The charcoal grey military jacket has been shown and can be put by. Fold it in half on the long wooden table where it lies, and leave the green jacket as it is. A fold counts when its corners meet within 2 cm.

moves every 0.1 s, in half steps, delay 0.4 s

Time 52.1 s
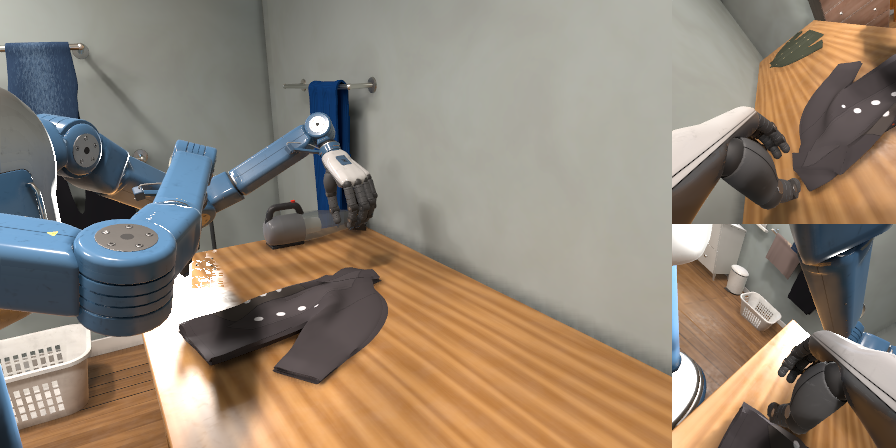C516 R403598524499600502441498581051t521530677i530602678m506602678r482603672l461606655e431555393 L502598596501600498441502581050t521469677i529397677m506398678r482397673l461395655e390586603

R499498498500502500500
R502498493500508500500
R507498486500514500500
R514500480500522500500
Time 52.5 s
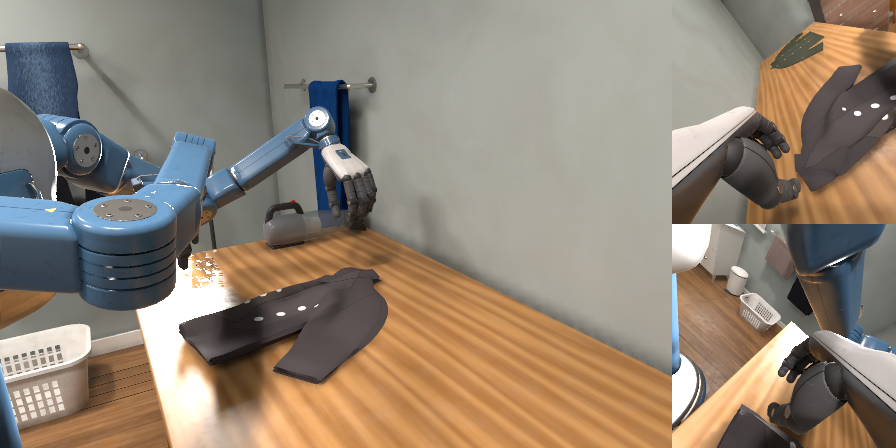C516 R403595524499600502441498581051t521530677i530602678m506602678r482603672l461606655e433547393 L502595596501600498441502581050t521469677i529397677m506398678r482397673l461395655e391584604

R519500476500528500500
R522502473502534499500
R523506472502536499500
R520508472500538500500
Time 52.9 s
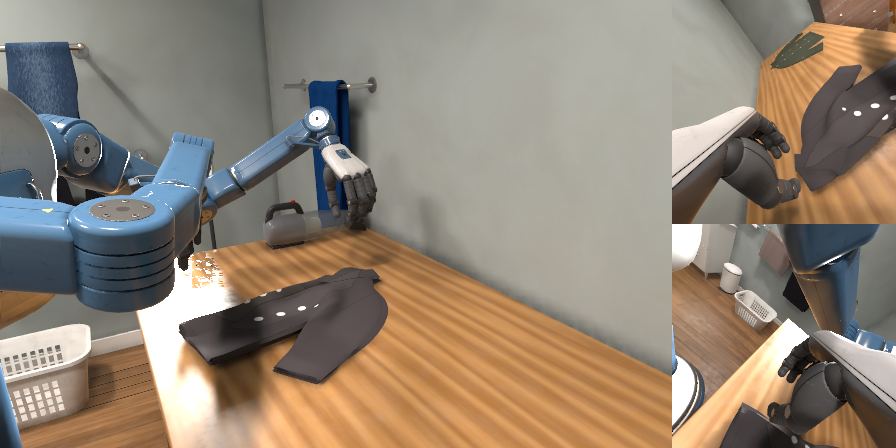C516 R405595523499600501447498585051t521530677i530602678m506602678r482603672l461606655e433546391 L502595596501600498441502581050t521469677i529397677m506398678r482397673l461395655e391584604

R519508473500538500500
R520510474502538499500
R520512474502536499500
R520516474499536498500
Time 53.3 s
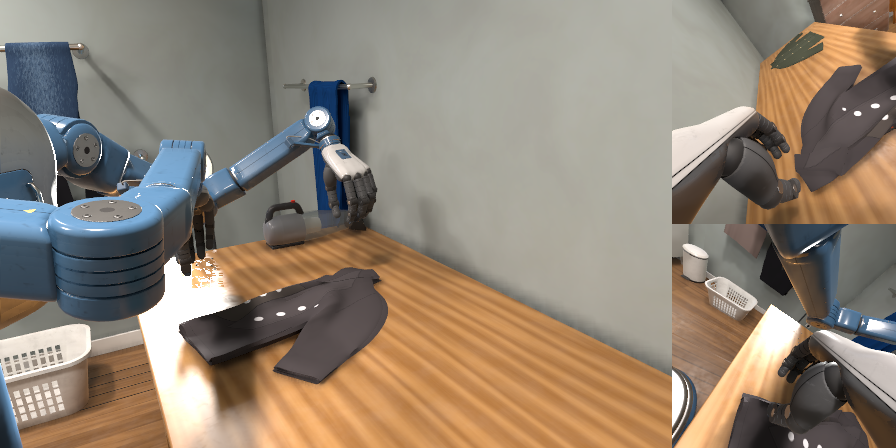C516 R410597518499600502470498595051t521530677i530602678m506602678r482603672l461606655e433544381 L502595596501600498441502581050t521469677i529397677m506398678r482397673l461395655e392584604

R520516474499538498500
R519516476499538498500
R517518477502536499500
R516522478500536497500e492536488
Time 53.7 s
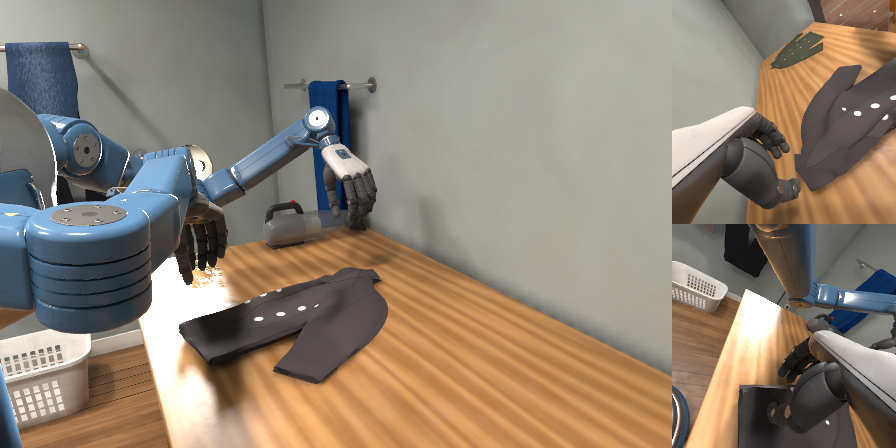C516 R415599512499600502498498600051t521530677i530602678m506602678r482603672l461606655e433543372 L502595596501600498441502581050t521469677i529397677m506398678r482397673l461395655e391584604

R514522480499538498500e488564495
R514522480499538498500e486566502
R514526480499536498500e490544504
R514526480499536498500e492530507
